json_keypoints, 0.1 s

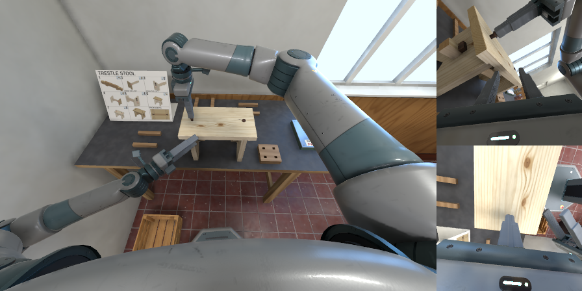R 625 84 253, -2 -2 -100, -99 10 2, 0. L 498 72 226, 66 -75 0, -26 -23 94, 50. Base. Head -4 54. Camera 129 -3 699, 58 -4 -81, -7 -100 0
{"right": {"points": [627.5, 86.1, 372.9, 635.2, 83.3, 252.8, 615.3, 85.3, 253.1]}, "left": {"points": [418.8, 162.1, 225.3, 488.9, 64.0, 258.4, 507.2, 79.9, 192.9]}, "base": [0.0, 0.0, 0.000], "head": [-0.069, 0.942]}

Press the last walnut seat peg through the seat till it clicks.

{"right": {"points": [626.6, 86.3, 370.9, 634.4, 83.6, 250.8, 614.5, 85.5, 251.1]}, "left": {"points": [418.8, 162.1, 225.4, 488.9, 64.1, 258.4, 507.2, 80.0, 192.9]}, "base": [0.1, 0.0, 0.000]}
